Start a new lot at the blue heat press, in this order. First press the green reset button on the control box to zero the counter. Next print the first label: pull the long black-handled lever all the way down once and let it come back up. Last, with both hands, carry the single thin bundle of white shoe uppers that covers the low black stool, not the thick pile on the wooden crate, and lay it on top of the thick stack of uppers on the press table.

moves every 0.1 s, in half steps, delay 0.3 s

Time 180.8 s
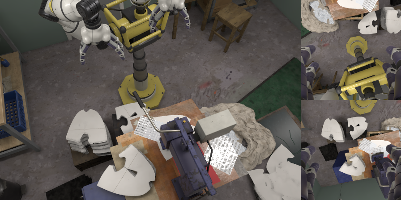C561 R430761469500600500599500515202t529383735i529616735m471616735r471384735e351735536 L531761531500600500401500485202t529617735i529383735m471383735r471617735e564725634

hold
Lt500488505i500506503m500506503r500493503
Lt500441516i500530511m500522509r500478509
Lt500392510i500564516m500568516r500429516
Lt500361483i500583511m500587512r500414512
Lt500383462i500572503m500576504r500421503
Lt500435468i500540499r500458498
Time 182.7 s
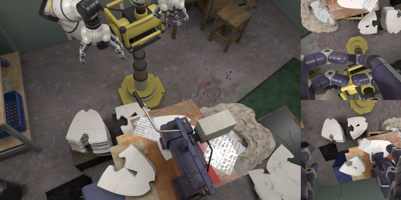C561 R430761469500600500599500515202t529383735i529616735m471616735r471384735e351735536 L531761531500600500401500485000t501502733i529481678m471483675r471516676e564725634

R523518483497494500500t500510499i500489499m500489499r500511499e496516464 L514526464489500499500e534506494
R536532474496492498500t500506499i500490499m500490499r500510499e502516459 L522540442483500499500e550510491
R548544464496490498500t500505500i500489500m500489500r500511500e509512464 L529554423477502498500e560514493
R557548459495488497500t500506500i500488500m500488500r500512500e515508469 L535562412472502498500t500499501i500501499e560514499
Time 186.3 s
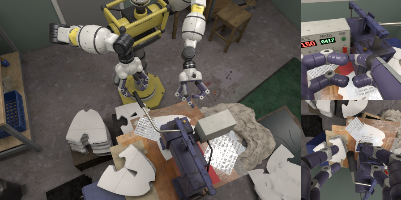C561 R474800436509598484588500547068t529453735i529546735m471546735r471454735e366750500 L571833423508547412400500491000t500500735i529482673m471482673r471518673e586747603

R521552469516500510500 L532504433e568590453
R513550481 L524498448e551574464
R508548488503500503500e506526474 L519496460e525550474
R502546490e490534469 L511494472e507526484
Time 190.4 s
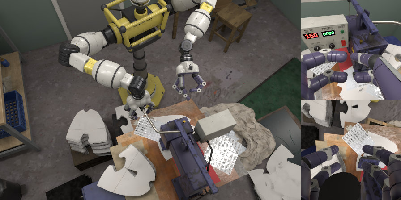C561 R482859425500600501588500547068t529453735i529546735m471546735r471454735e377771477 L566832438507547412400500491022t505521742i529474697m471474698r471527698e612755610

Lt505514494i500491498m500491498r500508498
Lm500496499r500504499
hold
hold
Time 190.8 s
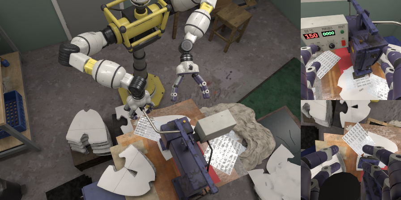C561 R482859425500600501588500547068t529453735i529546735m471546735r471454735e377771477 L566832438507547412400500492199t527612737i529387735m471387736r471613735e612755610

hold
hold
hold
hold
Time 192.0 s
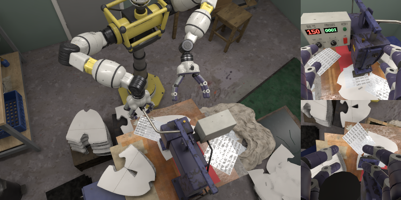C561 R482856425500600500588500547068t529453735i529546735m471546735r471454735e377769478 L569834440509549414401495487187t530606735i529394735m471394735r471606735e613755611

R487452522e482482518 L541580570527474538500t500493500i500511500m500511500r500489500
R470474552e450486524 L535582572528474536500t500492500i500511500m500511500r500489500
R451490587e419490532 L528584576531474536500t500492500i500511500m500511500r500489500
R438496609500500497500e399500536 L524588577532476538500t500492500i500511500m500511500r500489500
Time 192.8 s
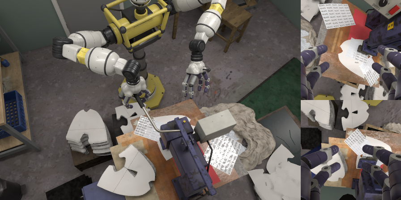C561 R473838439501600499588500547068t529453735i529546735m471546735r471454735e364764487 L586866469503579438429458443142t530588735i529420735m471420735r471580735e633765622

R453542606551488470500e402572518 L501592584534480537500t500490500i500512500m500512500r500488500
R467540610551486470500 L499592588535480538500t500490500i500512500m500512500r500488500
R478538603549484471500 L489590583535480538500t500489500i500512500m500512500r500488500
R485536600548484470500 L485592581535480538500t500489500i500511500m500512500r500489500
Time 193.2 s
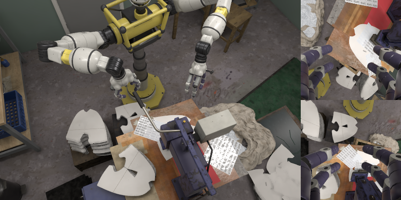C561 R459844463516597518585477548068t529453735i529546735m471546735r471453735e337777491 L587885486490589455451456425115t530576735i529435735m471434735r471565735e645776626

R492528599547484465500 L484592582535480538500t500488500i500505500m500506500r500495500e543576513
R497520595545484464500 L481588582534480537500t500488500i500503500m500505500r500496500
R500516587545486464500 L475588579534480537500t500494500m500501500r500499500
R505512583544488462500 L473590579535480538500t500497499i500509498m500509498r500491498
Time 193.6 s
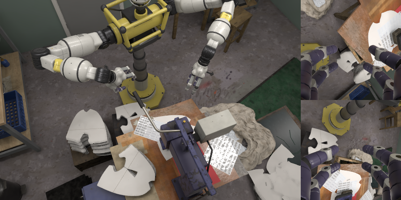C561 R455851487533581549571445544068t529453735i529547735m471547735r471453735e320798492 L585904505471592473476465409087t530562735i529450735m471449735r471551735e656791630

R508504577543492461500 L474590577534480540500t500496500i500501500m500501500r500499500
R508500567541496459500 L471588574532478538500t500494499i500507499m500507499r500493499
R508498556540500458500 L466590571532476538500t500497500i500497501m500497501r500503501e528592523
R511496546539504459500 L464588565533476535500t500499500m500497500e523590520
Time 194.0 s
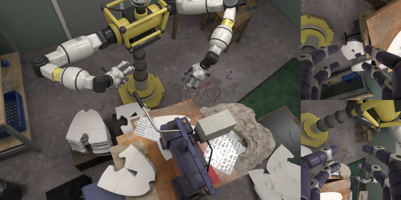C561 R456854508544553572549418530068t529453735i529547735m471547735r471453735e311820493 L579922522450586488497484401072t530552735i529454734m471454735r471546734e664807634

R511494535539508459500 L462590564531474534500e521596524
R512494524537512460500 L463590558530474532500i500498500e516602525
R513500512537518460500e476564531 L459596556533472532500e512604524
R513504500534524463500e478554532 L458594549532470531500e508602525
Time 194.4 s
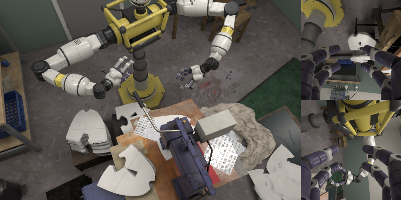C561 R459852521554517583522403506068t529453735i529547735m471547735r471453735e304838497 L571939538431572496516510402066t530547734i529455735m471455735r471545735e670827639

R514510488532530467500e477544535 L455592543530468529500e505598527
R514520480531534471500e480542533 L453596540531468527500e499600527
R512532468529538475500e480542533 L449598533531466527500e494600524
R510542462529542478500 L444600524531464524500e488604523
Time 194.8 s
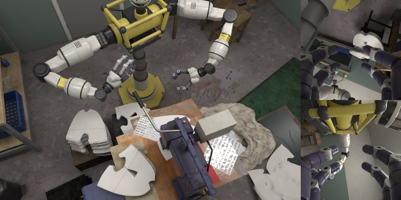C561 R462849525562479575492402480068t529453735i529547735m471547735r471453735e300849502 L562957549417555496530537412068t530547734i529454735m471453734r471546735e673847643

R509556458527546485500 L444598514531464521500e484604521
R508566457523546490500e486542530 L441592505530464519500e480600523
R502580453520546496500e482558544 L438588492530462517500
R501590455518548500500e475582569 L436584481529460515500
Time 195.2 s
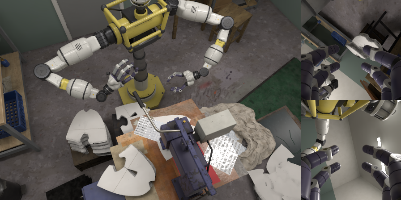C561 R465853519572452550465413466068t529453735i529547735m471547735r471453735e297856507 L551977555410541487538563432068t530547734i529453735m471453734r471546735e671868647

R496606459520550504500e469596593 L433580465529460515500
R490616461519550510500e472586603 L433570452527460516500
R487628466517548517500e476554589 L430560436528460518500
R479634476515548521500e478546595 L428550422530458517500
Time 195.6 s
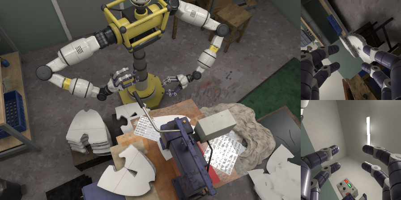C561 R466868508579441516448421467068t529453735i529547735m471547735r471453735e293870517 L538995553409532473541581459068t530547734i529453735m471453734r471546735e666889648

R474638482515544524500 L429534405528458518500
R472638492514540525500 L431520398528458521500
R469636500513538528500 L443510406524462519500
R467640510515536530500 L454502421519470516500
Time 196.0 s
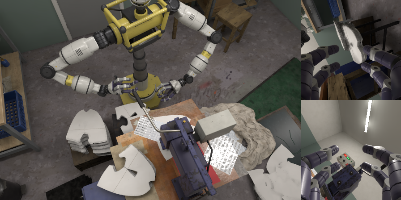C561 R463893500582446480443421477068t529453735i529547735m471547735r471453735e290888538 L524999539414528456536593489068t530547734i529453735m471453734r471546735e655909646

R464632520513532528500 L475498453509480508500
R464634526512532529500e508526638 L487500479
R462628532512530529500e515520637 L498498494500494500500
R464628538513528531500e523516641 L500500500
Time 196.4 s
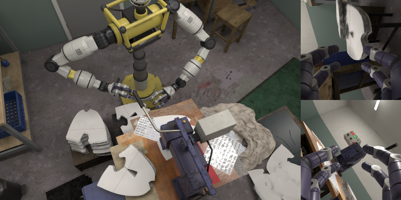C561 R457922498580463453451414486068t529453735i529547735m471547735r471453735e288900566 L512999520422526443522597513068t530547734i529453735m471453734r471546735e643924642

R462628545513528531500e531512647
R462620551512526529500
R463620558513526531500
R464612562512526529500
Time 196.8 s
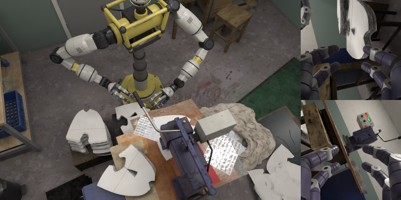C561 R449951504573482434466407489068t529453735i529547735m471547735r471453735e292907595 L510999517424526440520597517068t530547734i529453735m471453734r471546735e641927644

R465612572515526530500
R465612580515526530500e577492642
R468602583513526528500
R470602588515528530500
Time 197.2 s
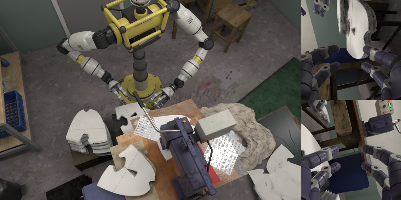C561 R441976515560500420483402488068t529453735i529547735m471547735r471453735e303909625 L511999517425526440520597516068t530547734i529453735m471453734r471546735e640927644

R476586583514524525500
R484566564513520521500
R489540536509512513500
R496514514 L500500500
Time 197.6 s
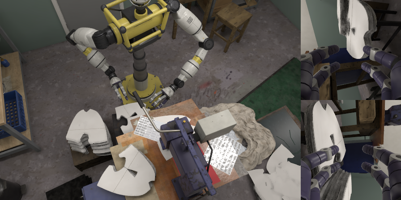C561 R433999532542517411501402482068t529453735i529547735m471547735r471453735e321908653 L511999517425526440520597516068t530547734i529453735m471453734r471546735e640927644

R498502501
hold
hold
R502506496 L499506498
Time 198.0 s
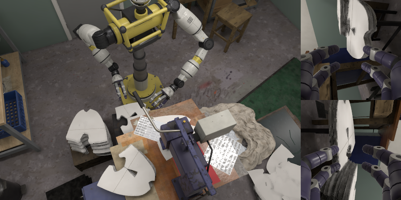C561 R430999542532525408509403477068t529453735i529547735m471547735r471453735e333907665 L511999517425526440520597516068t530547734i529453735m471453734r471546735e640928644

R502518490 L495518497
R504536483 L493536495
R506554476 L491556492
R509566471 L488566492
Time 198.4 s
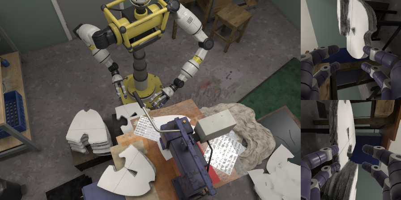C561 R430999542532526409509403476068t529453735i529547735m471547735r471453735e333906666 L511999517425526440520597516068t530547734i529453735m471453734r471546735e640928644

R510570468e520556467 L487568490
R511560467e519550470 L483562486
R510546465e519540476 L473548478
R513530463e520528486 L461528470
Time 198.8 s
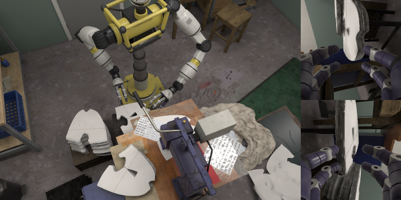C561 R431999537532525408508403477068t529453735i529547735m471547735r471453735e336916660 L508999515424525440519597516068t530547734i529453735m471453734r471546735e634933641

R513514463t500501500i500498500m500498500r500502500e518518493 L457512465t500499500i500501500m500501500r500498500
R513502466t500512500i500489500m500489500r500511500e516512500 L457504465t500488500i500511500m500512500r500489500
R510500468t500505499i500492498m500492498r500508498e514510501 L459500467t500497499i500505499m500505499r500495499
R508500475t500504500i500495500m500495500r500505500e511508501 L467500473t500491498i500515497m500514497r500485497
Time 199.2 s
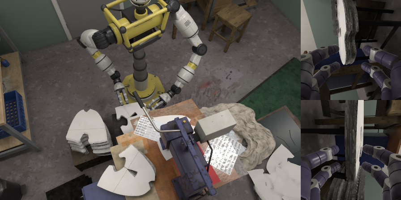C561 R434999529532524408508403477068t529453735i529547735m471547735r471453735e339926653 L503999511424524440518597515068t530547734i529453735m471453734r471546735e624939636

R506498482t500503499i500496499m500496499r500504499e507506499 L479498481t500499500i500501500m500501500r500499500
R503498492t500511498i500487497m500487497r500513497e504504499 L489498491t500492499i500509498m500509498r500490498
R502500496t500504500i500497500m500497500r500503500e502502499 L496500495t500498502i500499502m500500502r500501502
Rt500504499i500493499m500493499r500507499 Lt500497500i500507499m500506499r500493499
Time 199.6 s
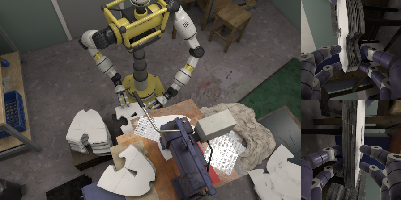C561 R436999522532525409508403476053t529460734i529538734m471538734r471462734e342929652 L494999504424525440519597516052t530540733i529462733m471462733r471537734e617941630

Rt500497501i500505502m500505502r500495502 Lt500490497i500516496m500515496r500484496
Rt500502501 Lt500496500i500503501m500503501r500496501
Rr500496501 Lt500503501i500496501m500495502r500503501
Rt500503501 Lt500497500i500508498m500506499r500492498
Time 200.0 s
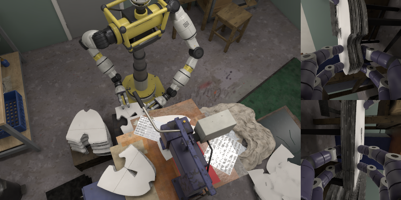C561 R436999521532526409509403476039t529467733i529532733m471531733r471468733e342929652 L493999503425526440520597516042t530535734i529467734m471467734r471532734e616941629

Rt500504500 Lt500489496i500519494m500518494r500481493
Rt500505500 L500500500t500482494i500527490m500527490r500473490
Rt500501500i500499500m500499500r500501500 Lm500524491r500474490
Rt500505498i500492498m500492498r500508498
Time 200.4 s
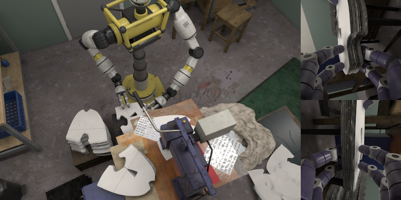C561 R436999521532526409509403476041t529469734i529535734m471535734r471465734e342929652 L493999503425526439520597516037t530532734i529469734m471468734r471530734e616942629

Rt500512496i500482495m500482495r500518495 Lt500486495
R500498500t500519493i500474491m500474491r500526491
Rt500519493
hold
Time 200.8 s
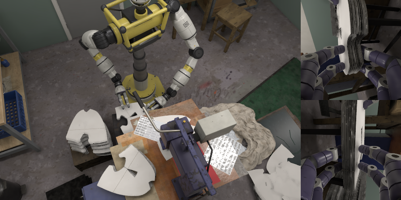C561 R436999521532526409509403476037t529471735i529533734m471533734r471467734e342929652 L493999503424525440519597516032t530529733i529472733m471471733r471528734e616942629

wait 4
R498496501
hold
hold
hold
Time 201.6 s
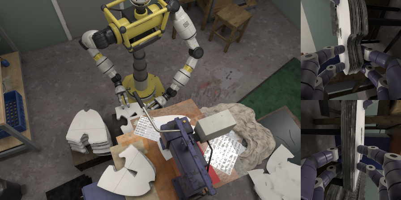C561 R436999521532526409509403476032t529472734i529529733m471529733r471471733e342929652 L493999503424525440519597516032t530529733i529472733m471471733r471528734e616942629

R498490501497502500500 L501492502499500498500
R498480501496502501500 L501480502494500500500
R498464501491500502500 L503464500490500501500
R500454500490500503500 L502454499486500502500
R500452500488500505500i500476491r500522492 L502456499486500502500
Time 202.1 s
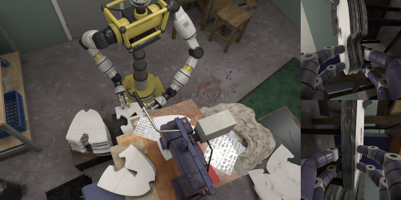C561 R436999521531525408509403477031t530472734i529529733m471529733r471471733e343929652 L493999503424525439519597516032t530529733i529471733m471472733r471529734e616942629

R498462501488500505500 L500464500487500503500
R497478500 L500478500
hold
R500496500496500501500
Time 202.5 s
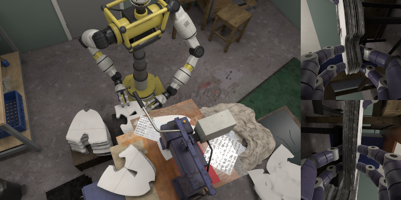C561 R436999521531520407511402482031t530474734i529530734m471528733r471471733e342926655 L493999503424519438517598510031t530528733i529471734m471473733r471530734e618942633

Li500526490m500521492r500472490
hold
hold
L500498500495502497500
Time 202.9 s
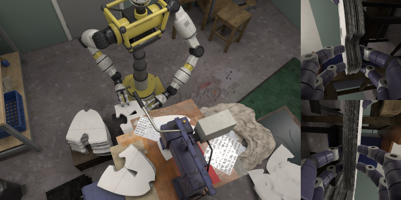C561 R436999521531519407511402484031t530474734i529530734m471528733r471471733e342926655 L493999503424518437516598509031t530528733i529471734m471473733r471529734e618943635

Le493510514
Le488518523
L501498502e487520527
Le487520527
Le484520527
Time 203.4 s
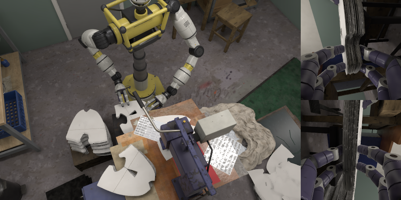C561 R436999521531518407511402484031t530474734i529530734m471528733r471471733e342926655 L493999503424518438516598509031t530528733i529471734m471473733r471529734e618943635

Le482520526
R497496500 L499496498
R492490499 L492492497
R480482498497502503500 L479484491495502497500
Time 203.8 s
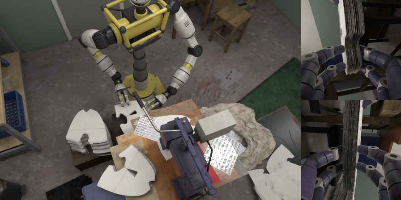C561 R436999521531518407511402484031t530474734i529530734m471528733r471471733e342926655 L493999503424518438516598509031t530528733i529471734m471473733r471529734e615947639

R465472496498504501500 L464472486495506497500
R451460492498506501500e479470513 L448460479496508498500t499488496i500527489m500520492r500473490
R437446488497508503500e472458516 L431446469496508498500
R427436486497508503500e470452520 L423436468495508497500r500472489
